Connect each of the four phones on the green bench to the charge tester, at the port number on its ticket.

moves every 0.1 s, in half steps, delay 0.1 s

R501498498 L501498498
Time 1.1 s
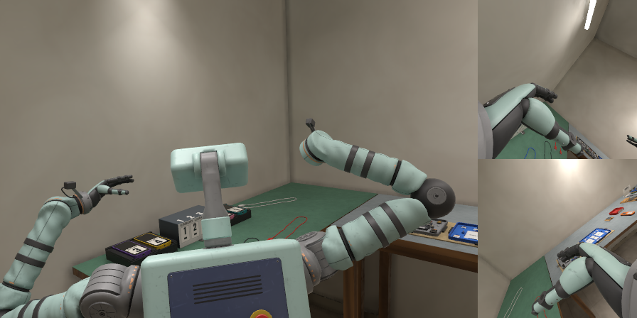C510 R563542532478523595597513519081t513490603i518589604m503590605e608559454 L415556513599495514515521403080t513510603i518411604m503411605e356622443

Lm500501500
Li498500500m500516499
Li496500500m500537488
Li496500500m501547468
Li497500500m502536463
Lm501516473
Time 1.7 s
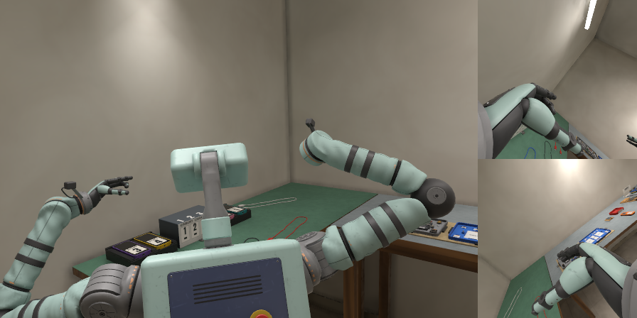C510 R563542532478523595597513519081t513490603i518589604m503590605e608559454 L415557513599495514515520403064t513510603i514411604m504455585e356622443

Lm501504488
Lm500501494
Lm500500496
Rm500499500
Ri498500500m500484499
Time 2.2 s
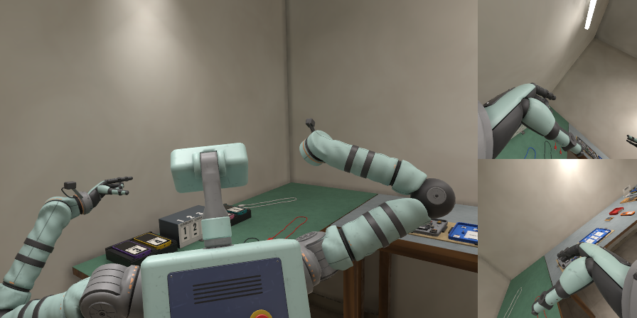C510 R563542532478523595597513519081t513490603i518589604m503590605e608559454 L415557513599495514515520403060t513511603i513411604m505463563e356622443

Ri496500500m500463488
Ri496500500m501453468
Ri497500500m502464463
Rm501484473
Rm501496488
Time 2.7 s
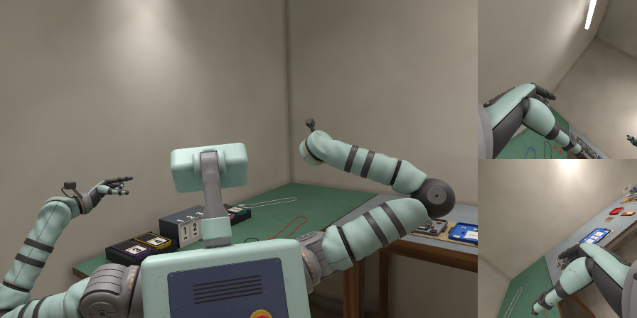C510 R563542532478523595597513519061t513490603i513589604m505538572e608559454 L415557513599495514515520403060t513511603i513411604m505463563e356622443

Rm500499494
Rm500500496
R502492494m500500497e497492493 L501490496
R503480492e493472475 L502480494e497474488
R503468490502500501500e491452464 L501466491502500501500e496456478
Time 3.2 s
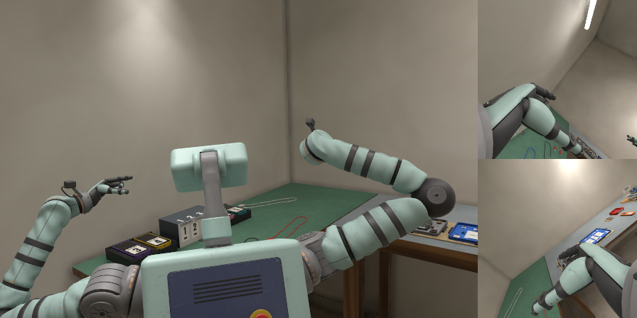C510 R563541532478523595597513519061t513489603i513589604m505537563e608559453 L415555513599495514515520403060t513511603i513411604m505463563e356622443

R503456490e491436464 L503456490e502446477
R503450492e491428469 L501450491e502440480
R502448497500500500500e492426474 L500446497500500500500e502438484
R501450498e492430480 L500450500e504442488
R500456500e496436485 L500456500e505450489
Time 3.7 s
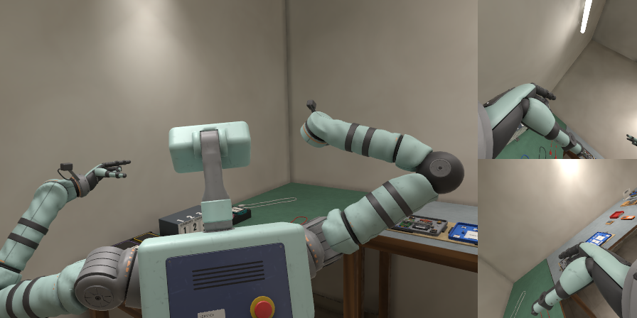C510 R564528530478522595597513519061t513489603i513589604m505537563e605542443 L415542511599496514515522403060t513511603i513411604m505463563e355606437

R500458500e498440489 L500458500e505454489
R501458498e497442490 L500458500e506454492
R502460497e497444490 L501460498e506456492
R501462498e497444490 L501460498e506456492
R501462498e497444493 L501462498e506458492
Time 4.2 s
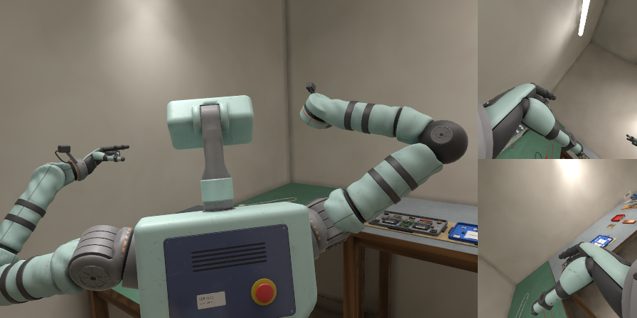C510 R564517530478522595597513519061t513489603i513589604m505537563e604525439 L415531511599496514515521403060t513511603i513411604m505463563e357593435

R501460498e496442492 L500460500e506456492
R500460500e496442492 L500460500e507456493
R500460500e495442494 L502460501e506456495
R500460500e493444493 L502460501e506456495
R502460501e493444493 L500462500e505458494
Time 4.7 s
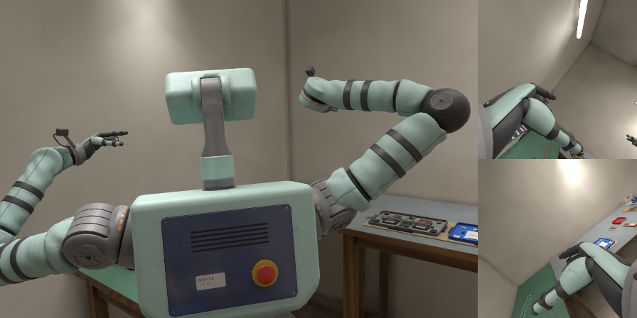C510 R563506530478522595597513519061t513489603i513589604m505537563e603509436 L415521512599496514515521403060t513511603i513411604m505463563e358580433

R502464501e493444493 L500464500e505460494
R500470500e493444493 L500470500e507464493
R500480500e492456494 L502480501498500499500e506474495
R500492500498500499500e494476495 L502492501
Re494494498 L500498500
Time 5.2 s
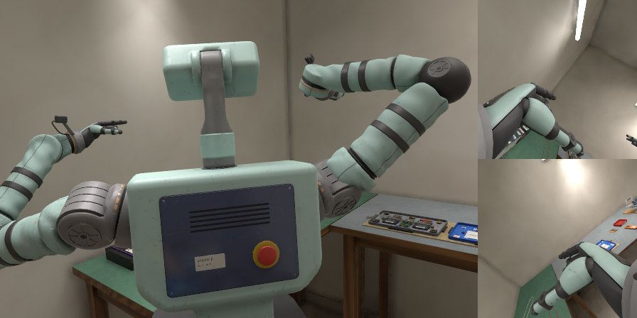C510 R563499531478522595597513519061t513489603i513589604m505537563e601494434 L415514513599495514515521403060t513511603i513411604m505463563e360570431

hold
hold
hold
hold
B500498503
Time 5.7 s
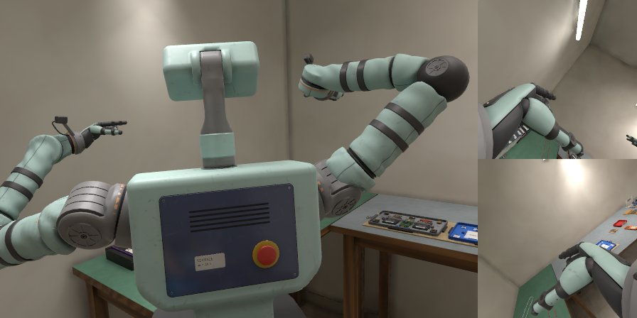C510 R563499532478523595597512519061t513489603i513589604m505537563e600493434 L415514513599495514515521403060t513511603i513411604m505463563e360570431

L501496498 B500494510
B499490517
B499487523
B499483530
B499479536
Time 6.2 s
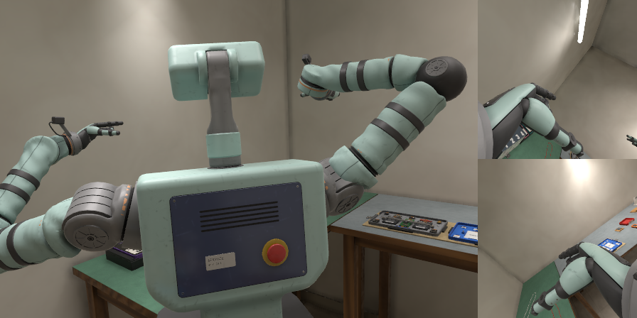C510 R560499536473523593596512525061t513489603i513589604m505537563e603493439 L414514509598495520520521404060t513511603i513411604m505463563e363570426

B498475544
B497471551
B497467556
B498465559
B499464562
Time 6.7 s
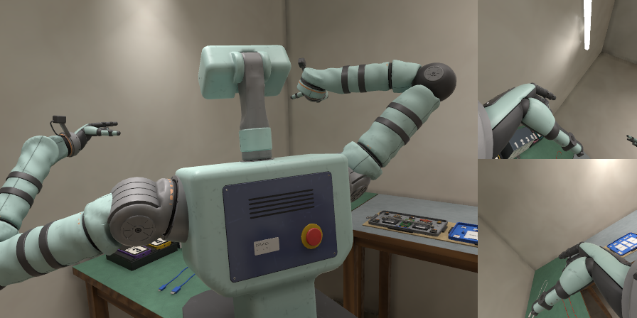C510 R553500552456523587590513542061t513489603i513589604m505537563e611493457 L414513499593496538538520410060t513511603i513411604m505463563e377571402

B500463566
B500461570
B501457574
B502454577
R512506521 B501453579
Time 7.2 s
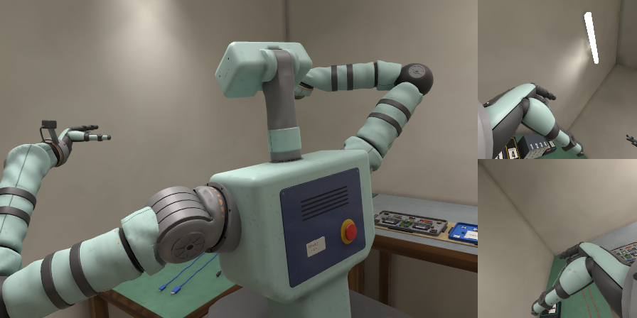C510 R534499566435523572575512565061t513489603i513589604m505537563e615493496 L414514477579495561560521423060t513511603i513411604m505463563e404570382

B500452582
B500452583
B500453583
B499453583
B500452582
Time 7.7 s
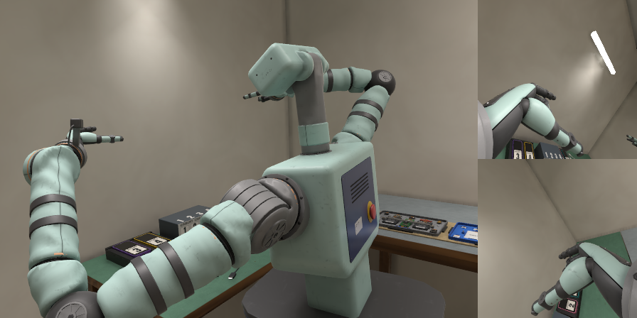C510 R509499580415523548551512585061t513489603i513589604m505537563e608493538 L423514458556495583581521446060t513511603i513411604m505463563e443570365

B500452581
B500454579
B500456577
B500458574
B499459572
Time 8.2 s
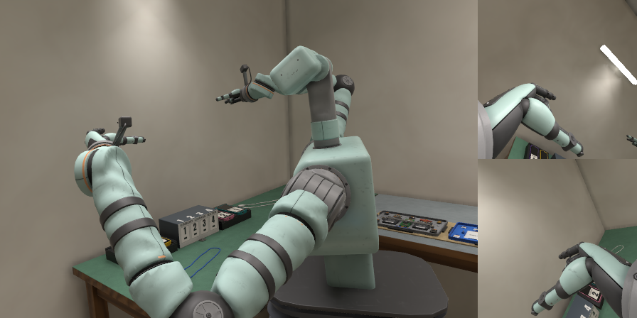C510 R482499587405523520523513596061t513489603i513589604m505537563e589493575 L437514444529495596594521473060t513511603i513411604m505463563e484570359

B499461567
B499464563
B499466558
B499469553
B499473547
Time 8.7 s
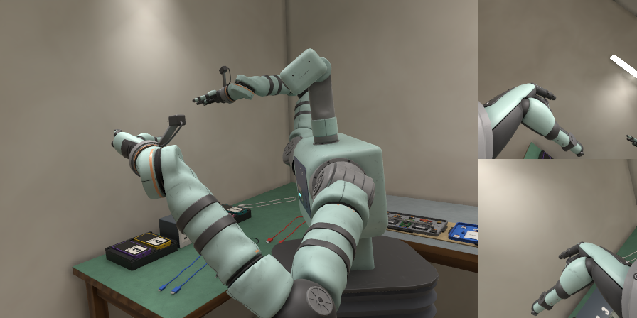C510 R460499584403523496499512599061t513489603i513589604m505537563e565493600 L451514435504495600598521497060t513511603i513411604m505463563e518570365

B499476541
B499480535
B500483529
B500487523
B499491516
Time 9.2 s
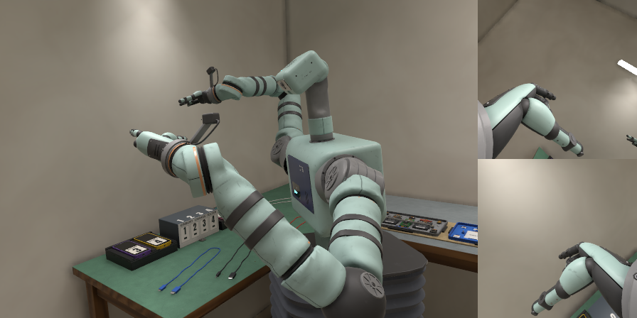C510 R448499580404523483485512598061t513489603i513589604m505537563e548493612 L460514431490495599597521510060t513511603i513411604m505463563e538570372

B499495509
hold
hold
hold
hold
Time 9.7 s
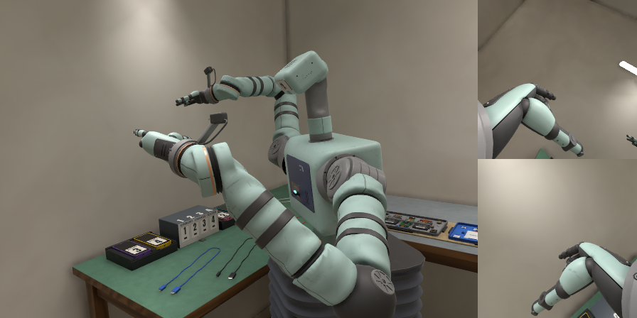C510 R446499579405523480483512598061t513489603i513589604m505537563e545493614 L461514430488495599597521513060t513511603i513411604m505463563e542570374

hold
hold
hold
hold
hold
hold
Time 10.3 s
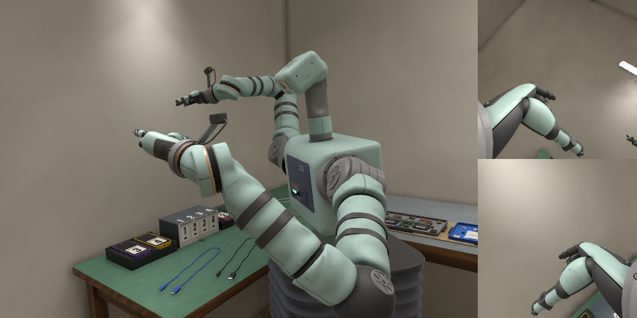C510 R446499579405523480483512598061t513489603i513589604m505537563e545493614 L461514431488495599597521513060t513511603i513411604m505463563e542570374

R501502498498498499500
R500510497495496494500
R497518493490492490500e494504505
R495526486487488488500e494506505
R495534479482484484500e489510509
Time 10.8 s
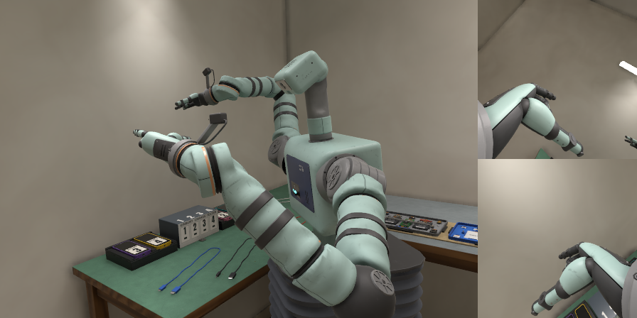C510 R445502577407527475479519596061t513489603i513589604m505537563e544494615 L461514430488495599597521513060t513511603i513411604m505463563e542570374

R495540469475480480500e485514514
R495542462470476476500e481516516
R500544453466472475500e479520519
R504540444459468475500e478524521
R508534434452464475500e475526521
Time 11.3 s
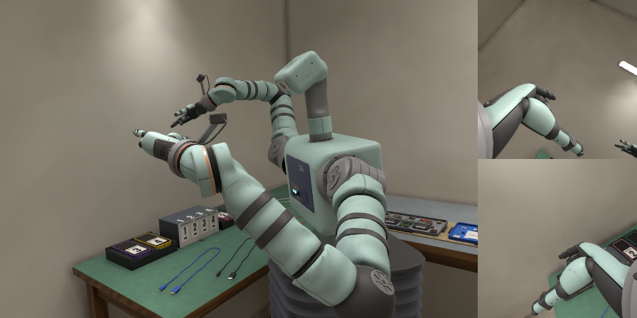C510 R444515566422534447467549581061t513489603i513589604m505537563e540498618 L461514430488495599597521513060t513511603i513411604m505463563e542570374

R512524425444464475500e470530521
R515508422437464474500e468532521
R516490420430466477500e465536521
R515472425422468478500e463536520
R510456435416474479500e459540520
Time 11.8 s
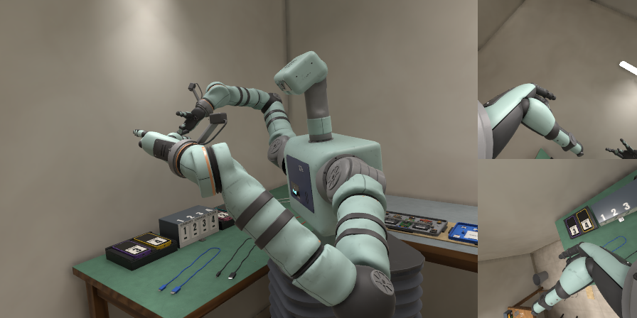C510 R448517543450505413464590526061t513489603i513589604m505537563e532505624 L461514430488495599597521513060t513511603i513411604m505463563e542570374

R501438451412482478500e456542517
R489430467410488474500e453544513
R472430487408496471500
R451438509409506466500
R434454526413516460500e450548504
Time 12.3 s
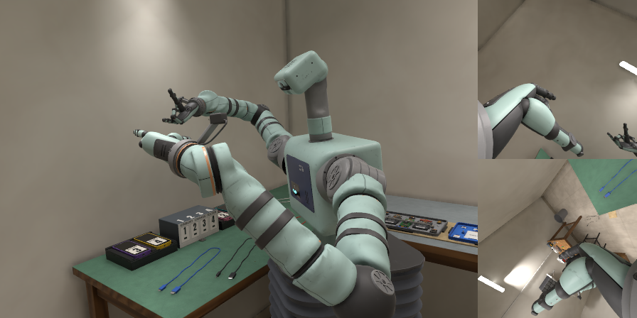C510 R444499535453446430487583445061t513489603i513589604m505537563e520516628 L461514431488495599597521513060t513511603i513411604m505463563e542570374

R421480537419522452500e451546499
R414510541426526442500e449546495
R410544539436528434500e449548493
R413582531449528427500e446548486
R426610518458526421500e448544483
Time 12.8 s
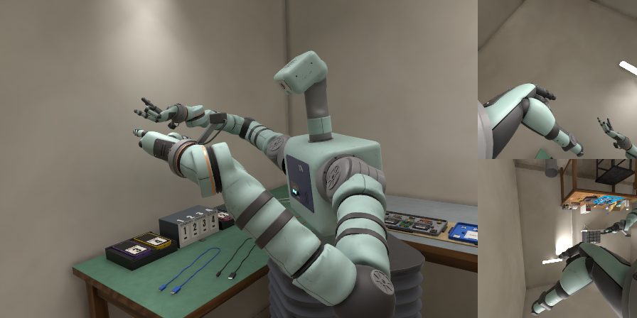C510 R419502547413452486498531405061t513489603i513589604m505537563e507529627 L461514431488495599597521513060t513511603i513411604m505463563e542570374

R440632504470522415500e446546479
R457648491482516413500e444552472
R472658477494510412500e440558464
R489664465507502411500e433564452
R506658455516490416500e431568438
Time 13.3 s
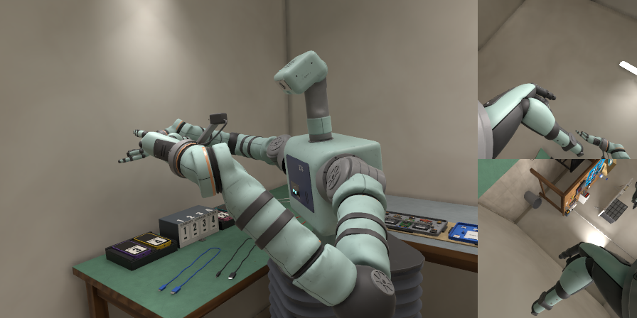C510 R405545545405529505499514401061t513489603i513589604m505537563e492543621 L461514431488495599597521513060t513511603i513411604m505463563e542570374

R521646446522476425500e435572429
R535626441522466435500e445566426
R546608440521458444500e453560424
R553588440515452452500e462554423
R555572441510450458500e469550423
